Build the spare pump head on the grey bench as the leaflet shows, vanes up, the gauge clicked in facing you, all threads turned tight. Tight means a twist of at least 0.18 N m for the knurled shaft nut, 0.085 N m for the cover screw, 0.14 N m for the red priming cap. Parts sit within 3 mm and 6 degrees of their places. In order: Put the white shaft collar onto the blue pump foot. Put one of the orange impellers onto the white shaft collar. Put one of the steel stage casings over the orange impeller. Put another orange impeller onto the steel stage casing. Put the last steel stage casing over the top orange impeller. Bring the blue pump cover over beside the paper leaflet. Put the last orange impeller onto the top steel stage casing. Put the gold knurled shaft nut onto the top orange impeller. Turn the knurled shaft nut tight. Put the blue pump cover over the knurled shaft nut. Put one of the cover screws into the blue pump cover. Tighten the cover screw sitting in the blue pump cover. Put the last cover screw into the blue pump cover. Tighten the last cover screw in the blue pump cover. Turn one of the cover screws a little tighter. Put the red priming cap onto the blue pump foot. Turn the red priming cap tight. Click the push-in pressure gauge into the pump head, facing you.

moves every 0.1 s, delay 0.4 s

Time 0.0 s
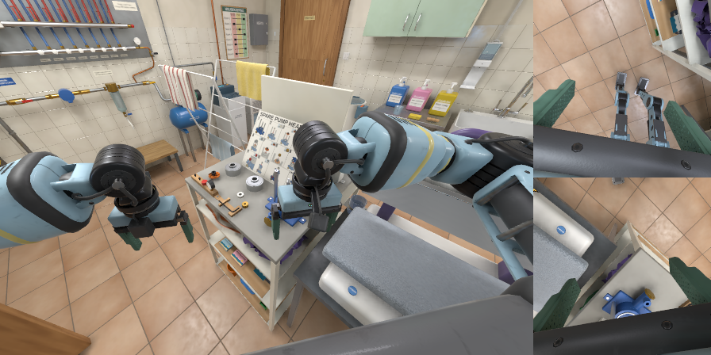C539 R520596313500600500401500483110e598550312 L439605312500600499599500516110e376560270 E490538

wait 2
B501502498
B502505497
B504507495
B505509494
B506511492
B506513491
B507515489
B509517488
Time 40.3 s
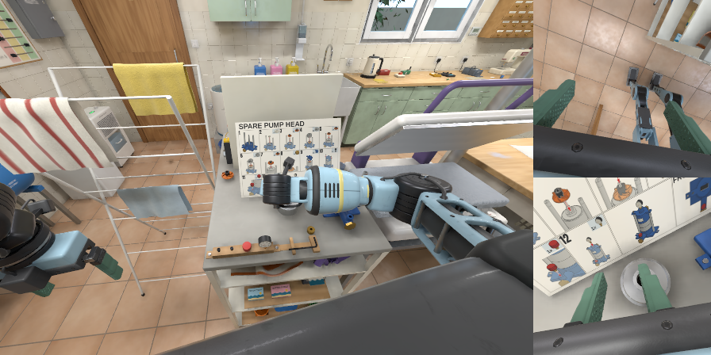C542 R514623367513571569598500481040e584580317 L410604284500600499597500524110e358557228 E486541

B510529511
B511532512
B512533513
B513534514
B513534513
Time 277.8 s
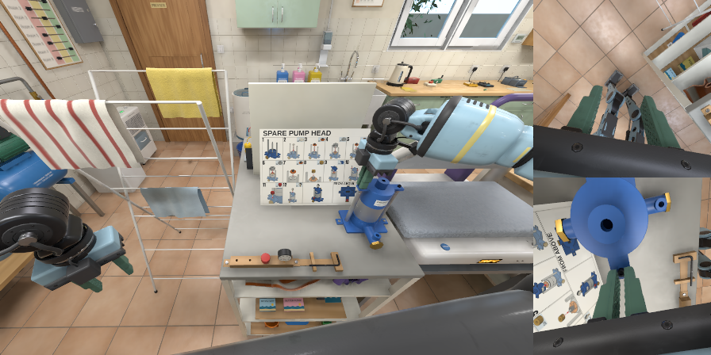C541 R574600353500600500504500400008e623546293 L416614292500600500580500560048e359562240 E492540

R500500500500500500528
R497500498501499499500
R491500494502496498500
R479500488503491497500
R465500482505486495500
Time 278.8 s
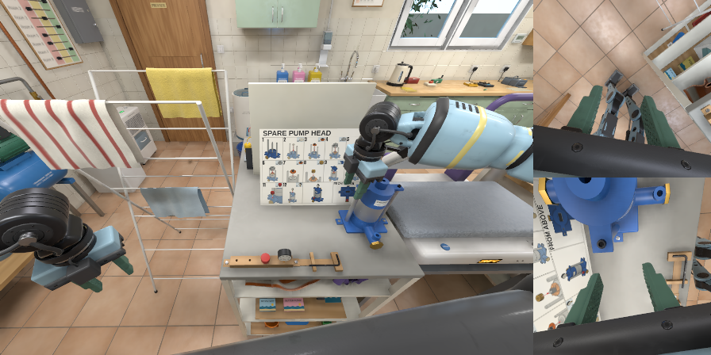C541 R559601346507599509524507403050e619545296 L416614292500600500580500560048e359562240 E492540

R449521475506479489500e448503528
R450522475506479488500e440504526
R450523475506480488500e434506523
R452522476505482488500e432509517
R455523478504484489500e434511510
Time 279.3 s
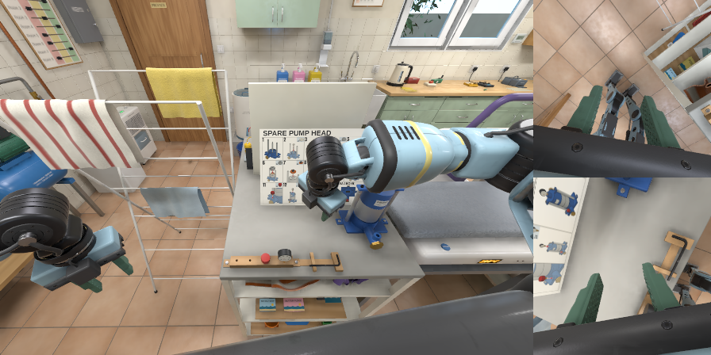C541 R528611331518594529566511425050e598544310 L416614292500600500580500560048e359562240 E492540

R462522481502488492500
R470523484501493496500
R479518489501497498500
R487512494
R494507497
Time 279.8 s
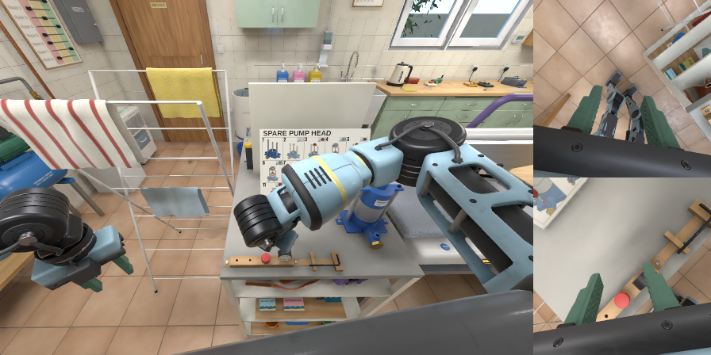C541 R506622319525587542585501447050e563550318 L416614292500600500580500560048e359562240 E492540

hold
hold
hold
hold
R500505498500499500492
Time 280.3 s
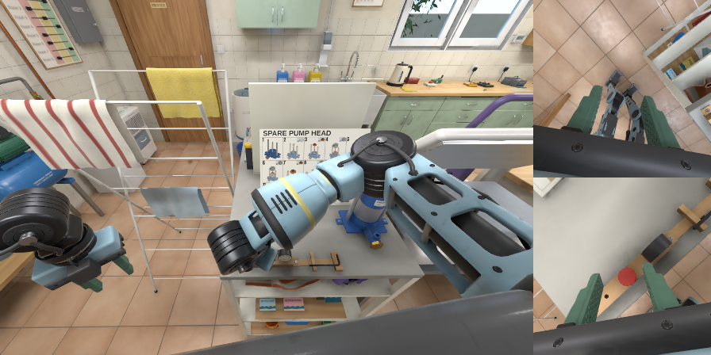C541 R499628316526586544586500449050e554554318 L416614292500600500580500560048e359562240 E492540

R500512497
R500519497499499501500
R500522498
R500519499
R500513500
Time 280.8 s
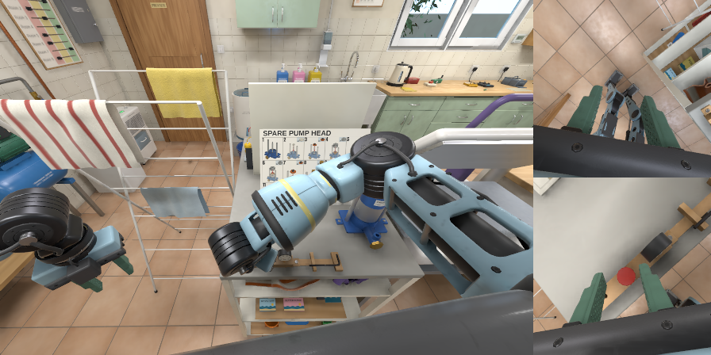C541 R499632315525586544587500450042e553556318 L416614292500600500580500560048e359562240 E492540

R500506500
hold
hold
R500500500500500500460
R500500500500500500460
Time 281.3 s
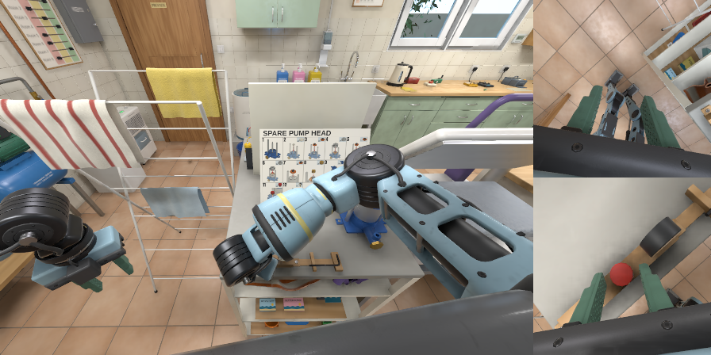C541 R499639315524587543587500450042e553561317 L416614292500600500580500560048e359562240 E492540

R500500500500500500467
hold
hold
hold
R500495500
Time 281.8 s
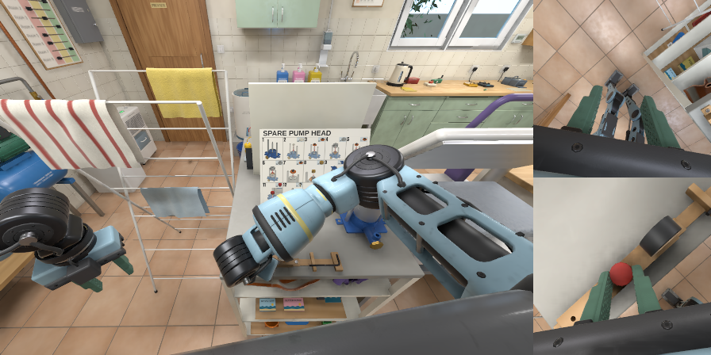C541 R499639315524587543587500450025e553561317 L416614292500600500580500560048e359562240 E492540

R500489500
R499479500e501484501
R501471500500499500500e503479502
R505468502500495500500e511477502
R513472504500489499500
R525479508500478500500
R537490510500468500500
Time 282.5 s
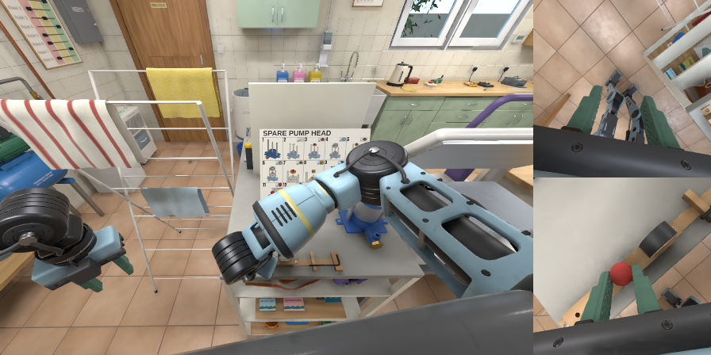C541 R499632315524587543587501451025e554555318 L416614292500600500580500560048e359562240 E492540

R543497510500462500500e577481489
R544501510500460500500e585483478
R542502508500462500500e586488468
R538502506500465500500e578492461
R536503506500467500500e567494456
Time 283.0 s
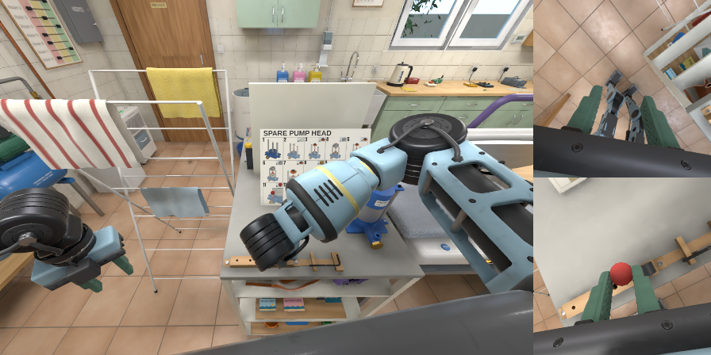C541 R512621318506587550599500488025e581544316 L416614292500600500580500560048e359562240 E492540

R532502506500470500500e555494456
R526501504500476500500e538494464
R521501503500481500500e525494472
R519502503500482500500e519493477
R519501504500482500500e517497478
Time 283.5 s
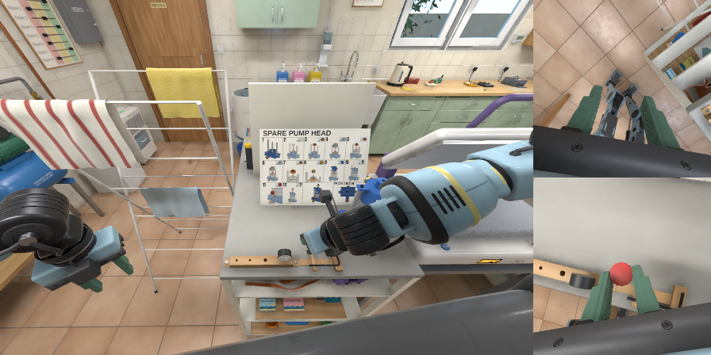C541 R536623323471587541582500557025e620539295 L416614292500600500580500560048e359562240 E492540

R521502504500483500500e520507476
R524500505501484500500e521513473
R528501505500485500500e519517473
R530501505500485500500e517520473
R532502505500486500500e516522473
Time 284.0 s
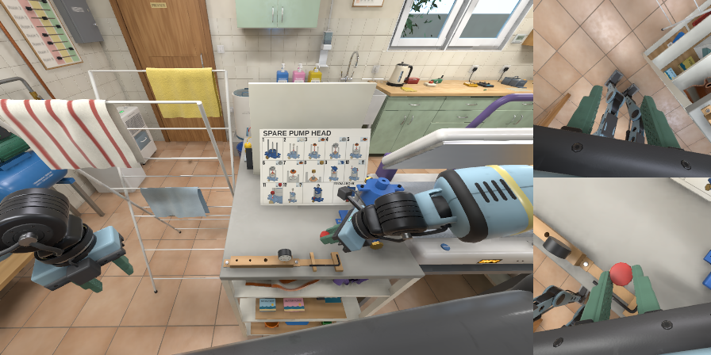C541 R546623324460587530560500580025e632538280 L416614292500600500580500560048e359562240 E492540

R541502507501490500500e514524471
R549502510501495499500e513523468
R546503510e508517475
R537506507500499499500e504509485
R523507505
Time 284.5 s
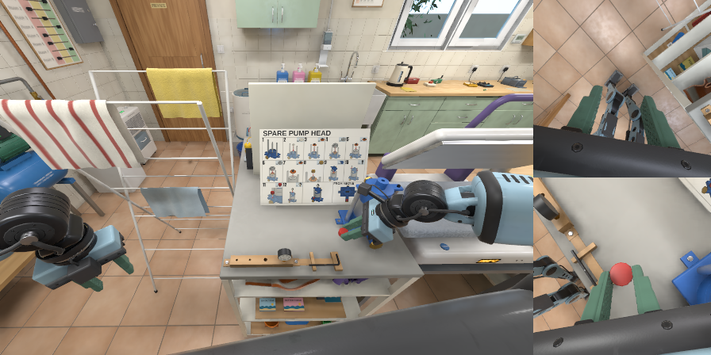C541 R563624328453586518537500593025e641550265 L416614292500600500580500560048e359562240 E492540

R511506503
hold
R501501500
hold
hold
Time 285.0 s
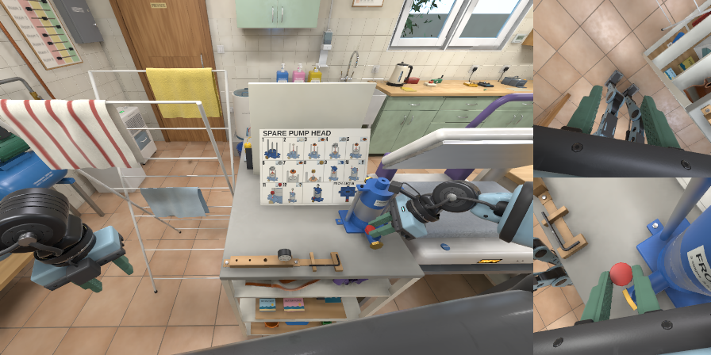C541 R582626331453587517534500594025e644554257 L416614292500600500580500560048e359562240 E492540

R502500500
R505501500
R509502500
R511502500
R512502500
